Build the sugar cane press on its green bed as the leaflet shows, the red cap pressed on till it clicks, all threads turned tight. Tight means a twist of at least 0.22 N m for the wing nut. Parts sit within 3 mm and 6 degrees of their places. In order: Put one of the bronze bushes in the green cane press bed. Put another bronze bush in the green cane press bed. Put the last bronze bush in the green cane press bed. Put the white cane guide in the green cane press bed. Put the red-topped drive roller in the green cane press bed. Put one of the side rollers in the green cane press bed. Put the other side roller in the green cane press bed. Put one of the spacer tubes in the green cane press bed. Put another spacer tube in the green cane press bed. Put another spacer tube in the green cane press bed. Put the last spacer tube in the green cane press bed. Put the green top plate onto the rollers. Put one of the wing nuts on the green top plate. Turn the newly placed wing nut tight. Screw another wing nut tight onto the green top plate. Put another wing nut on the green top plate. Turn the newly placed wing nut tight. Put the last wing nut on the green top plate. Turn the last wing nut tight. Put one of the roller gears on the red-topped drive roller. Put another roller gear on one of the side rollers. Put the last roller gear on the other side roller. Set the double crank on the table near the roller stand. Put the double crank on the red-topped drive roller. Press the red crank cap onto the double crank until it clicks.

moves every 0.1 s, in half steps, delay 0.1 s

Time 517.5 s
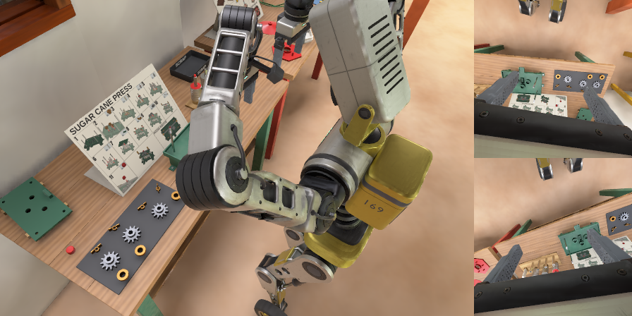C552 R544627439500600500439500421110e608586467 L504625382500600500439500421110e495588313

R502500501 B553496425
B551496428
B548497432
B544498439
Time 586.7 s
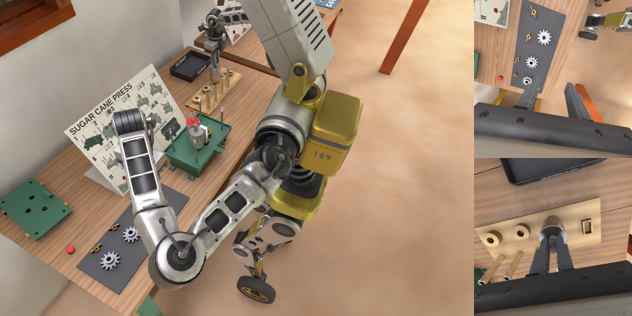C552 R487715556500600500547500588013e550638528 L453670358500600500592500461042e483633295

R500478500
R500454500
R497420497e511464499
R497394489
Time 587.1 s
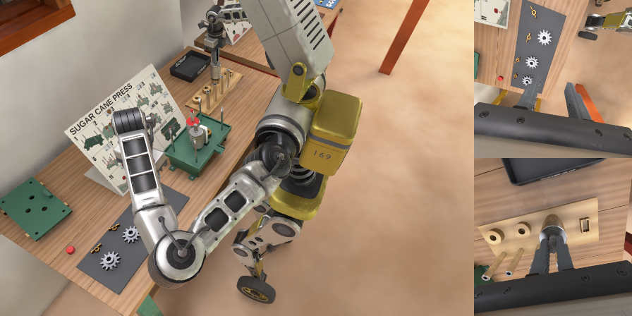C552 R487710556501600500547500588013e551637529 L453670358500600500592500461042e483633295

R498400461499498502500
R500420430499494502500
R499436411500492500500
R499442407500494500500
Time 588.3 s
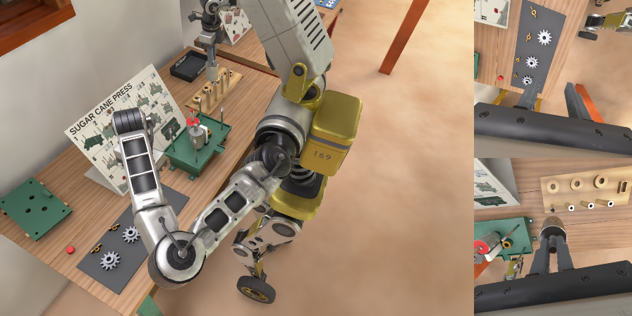C552 R486675502500600500535500594013e555618526 L453670358500600500592500461042e483633295

R499460401500492500500e464466476
R499464401500492500500e461466472
R499476399500492500500e456468469
R499494399500492500500e450472465
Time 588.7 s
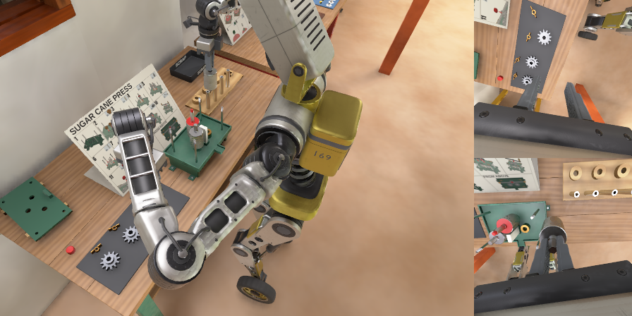C552 R486668480500600500529500596013e547611521 L453670358500600500592500461042e483633295

R501520406500494500500e446484466
R501544414500494500500e443496467
R500560429500494500500e445506469
R500564441e449512471
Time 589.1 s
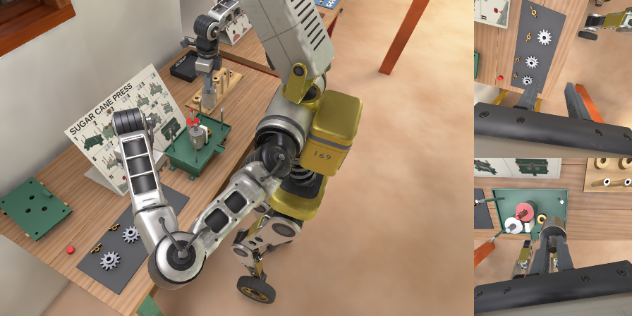C552 R486676460500600500524500597013e535608513 L453671358500600500592500461042e483633295

R499558464500498500500e462516481
R499550485e473520491
R501538496e484516497
R503524499e492510498
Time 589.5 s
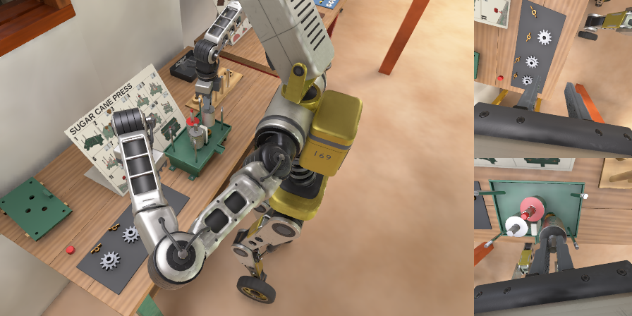C552 R485689453500600500523500597013e526612509 L453670358500600500592500461042e483633295

R500508500e498504499
hold
hold
hold
R495498496
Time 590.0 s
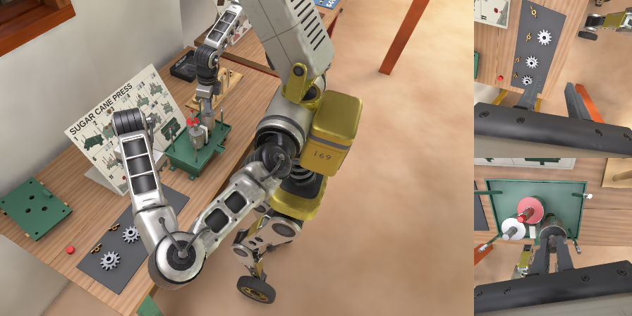C552 R485692453500600500523500597013e524613509 L453670358500600500592500461042e483633295

R490504492
R492506493
R497502497
R500502500
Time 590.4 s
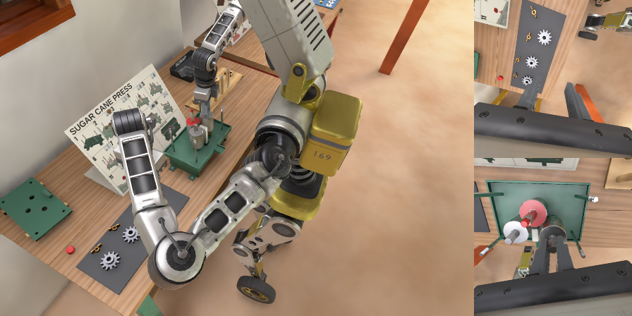C552 R484694452500600500523500597013e522614508 L453671358500600500592500461042e483633295

R500502500
hold
hold
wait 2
R502504501
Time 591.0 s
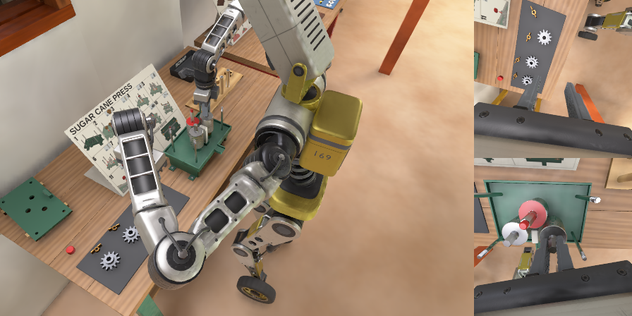C552 R484696452500600500523500597013e522615507 L453670358500600500592500461042e483633295

R502516501
R502518501
R500518500500498500513
R501508498
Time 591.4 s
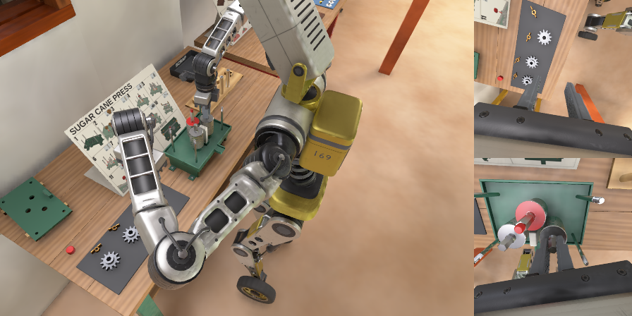C552 R484699452500600500523500597013e521617507 L453670358500600500592500461042e483633295

hold
hold
hold
hold
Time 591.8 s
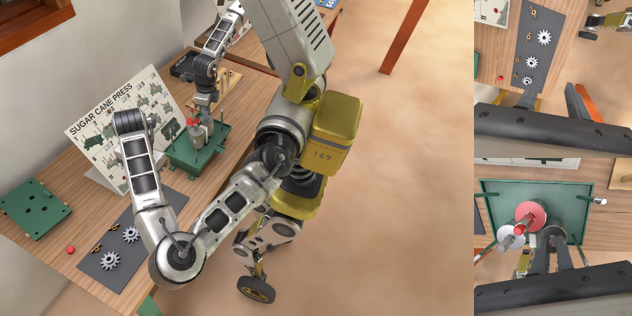C552 R484700452500600501522499598013e521617507 L453671358500600500592500461042e483633295

R502500501
R502480501
R500458506500500500506
R498448533
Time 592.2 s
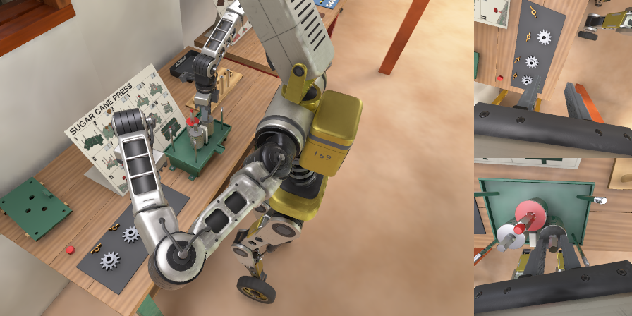C552 R484699452500600500522500598026e521617508 L453671358500600500592500461042e483633295

R497452566500498500500e553484536
R496468591e562496543
R494486603500496500500e561510545
R494504608e556522541
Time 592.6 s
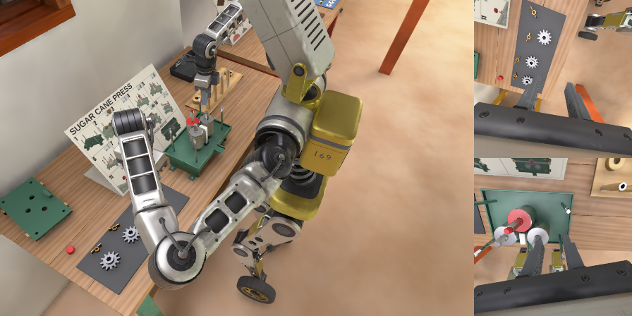C552 R483689465500600500521500598032e532614515 L453670358500600500592500461042e483633295

R494518608500496500500e550528535
R495540599e539534529
R494556590501498498500e524536523
R494564582503498499500e515538518
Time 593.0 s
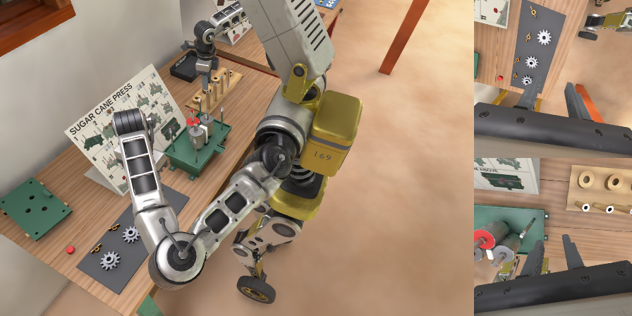C552 R482693488500600499518501598032e543620523 L453670358500600500592500461042e483633295

R495566574502498501500e509532511
R496562558
R499552542500498500500
R498540525
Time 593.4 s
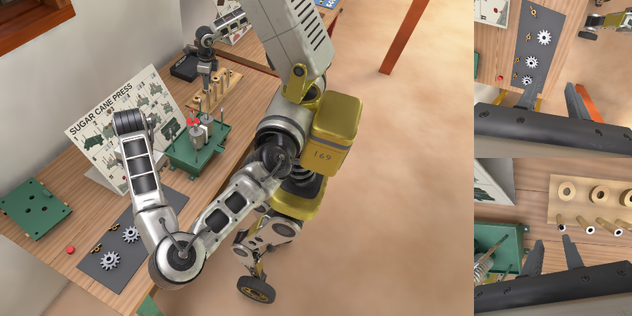C552 R481707504500600500517500599032e545627526 L453671358500600500592500461042e483633295

R498528512
R499514504
hold
hold
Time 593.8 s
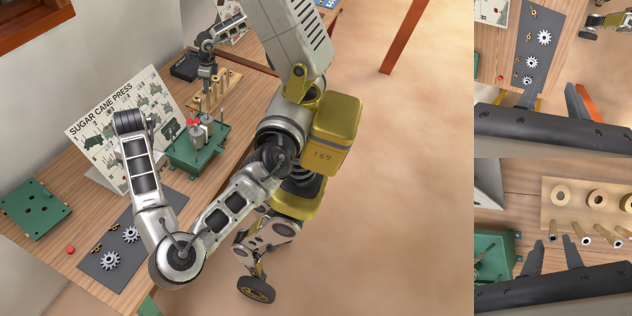C552 R481714508501600500516500599032e545631526 L453670358500600500592500461042e483633295

R501512498
R500526500
R500534500e501530504
R500532500501500503500e503530505
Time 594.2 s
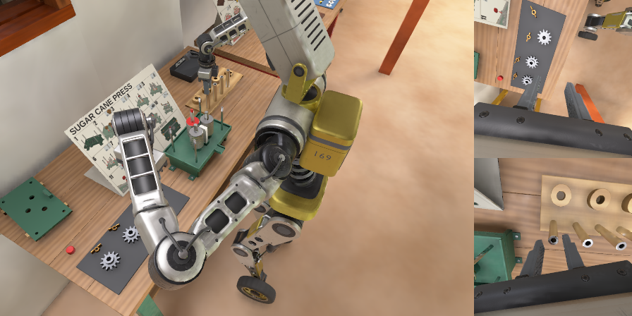C552 R481717508501600500516500599032e544632526 L453670358500600500592500461042e483633295

R501528503e499518502
R500520500e494506498
hold
hold
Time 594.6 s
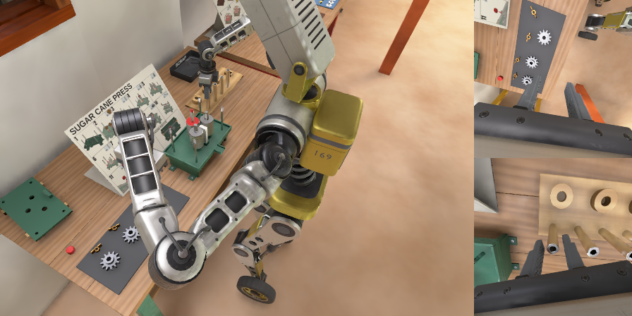C552 R481723508500600500516500599032e543636526 L453671358500600500592500461042e483633295

R500500500
R500500500500500500468
hold
hold
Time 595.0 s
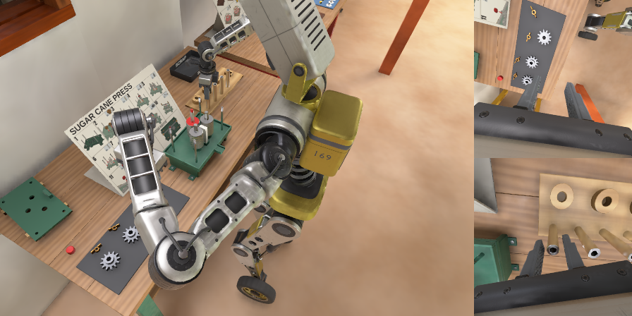C552 R481723508499600500516500599032e543636526 L453670358500600500592500461042e483633295

hold
R500496500
R500480500
R500456500
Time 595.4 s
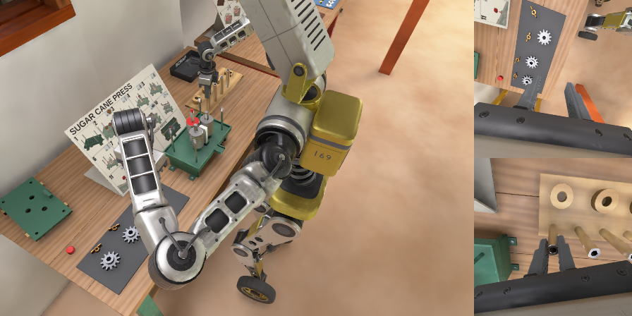C552 R481723508500600501516500599016e543636526 L453670358500600500592500461042e483633295

R500430500
R501412496
R499406483
R497408465500498500500
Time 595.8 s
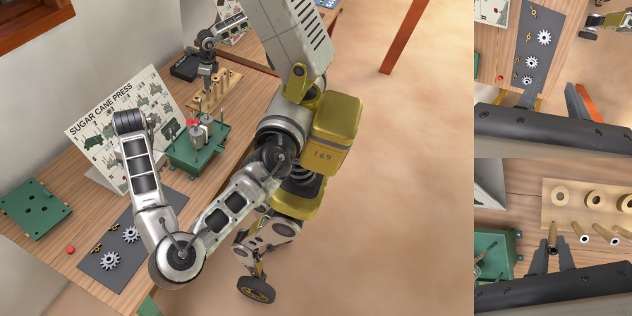C552 R481709507499600500516500599016e547631527 L453670358500600500592500461042e483633295

R496414448501496498500e489462488
R494422435499496497500e480458483
R494426429498496499500e475460479
R494428427500496500500e474462477
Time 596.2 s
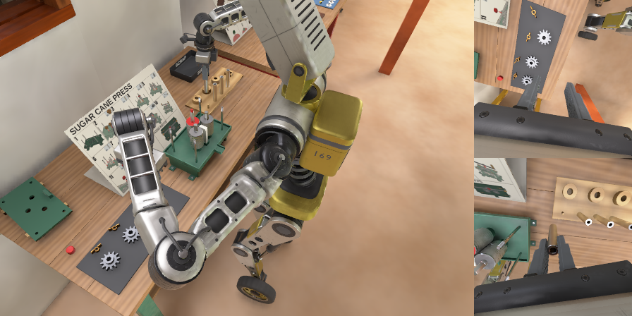C552 R480689497500600500514500599016e546623525 L453670358500600500592500461042e483633295

R494436427500494500500e471464474
R493446430e469466473
R493466437498496499500
R495486446
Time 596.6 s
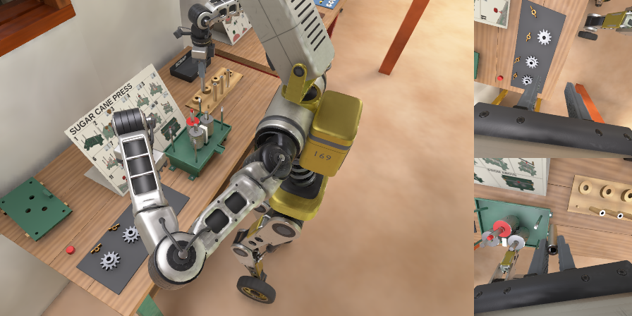C552 R479675481499600501511499599016e540614519 L453670358500600500592500461042e483633295

R497504463500498500500
R499514483500498500500
R500512494
hold
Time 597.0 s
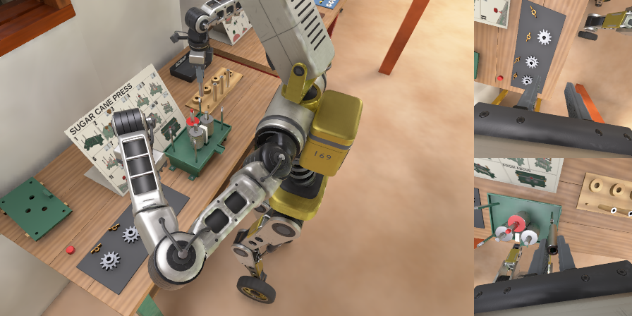C552 R478675473500600500509500600016e535613516 L453670358500600500592500461042e483633295

R500500500
hold
R499500502
R492504504
R486508504
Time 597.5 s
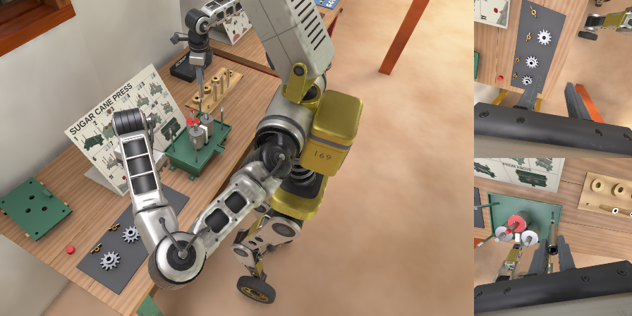C552 R478675472500600500508500600016e535613516 L453670358500600500592500461042e483633295

R489508501
R496508501
R499510502
R500512500
